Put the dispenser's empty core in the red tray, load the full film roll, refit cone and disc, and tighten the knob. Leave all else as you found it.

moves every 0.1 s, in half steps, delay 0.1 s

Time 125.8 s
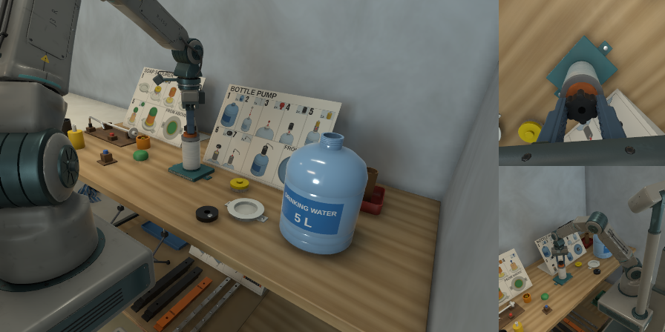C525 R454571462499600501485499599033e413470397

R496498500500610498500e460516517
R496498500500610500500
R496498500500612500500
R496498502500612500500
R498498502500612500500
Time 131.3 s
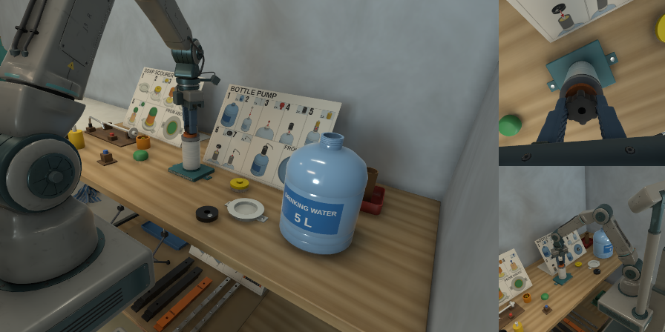C525 R453571462500600500558500418033e435467389

R500500500500576500500
R500500500500604500500
R500500500500614500500
R498500500502614500500
R498500500502614500500e469500507
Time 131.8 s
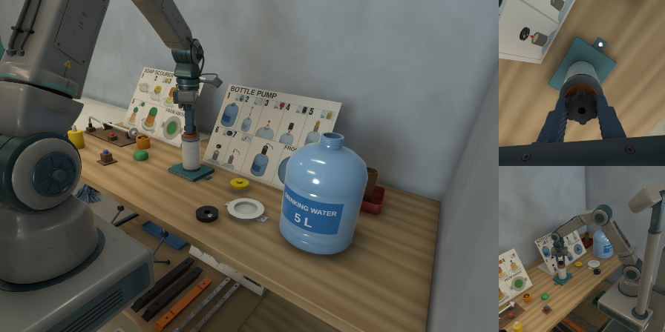C525 R453571462500600500496500400033e432467390

R498500500500614500500
R498500500500614498500
R498500500500614498500
R498500500500614498500
R498500500500614498500
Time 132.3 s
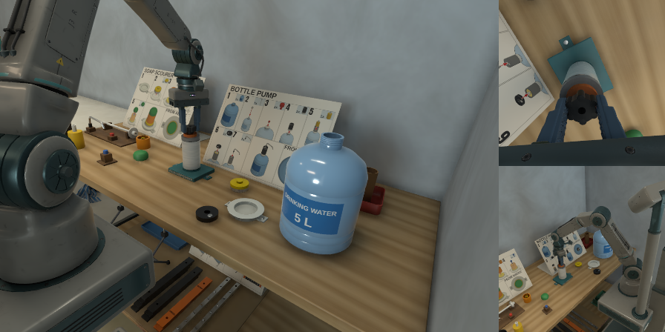C525 R453571462500600500412499452033e425468392

R498500500500614498500
R498498500500614498500
R498498500500614498500e465506511
R498498500500612498500
R498498500500612498500
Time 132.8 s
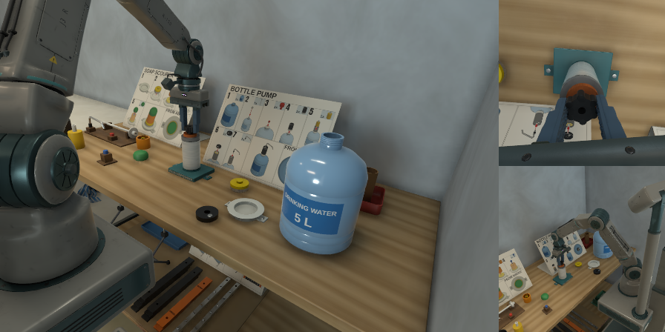C525 R453571462499600500414499550033e419469395

R498498500500614498500
R498498500500614498500
R498498500500614498500
R498498500500612498500e461516515
R498498500498582498500
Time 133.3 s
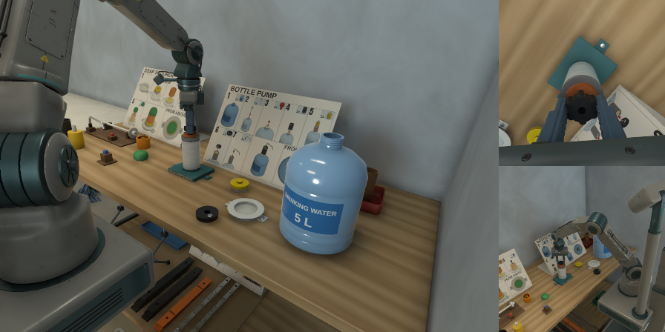C525 R454571462499600501498499600033e411471397

R498498500498538498500
hold
hold
R498498500500520500500
R498498500500542500500
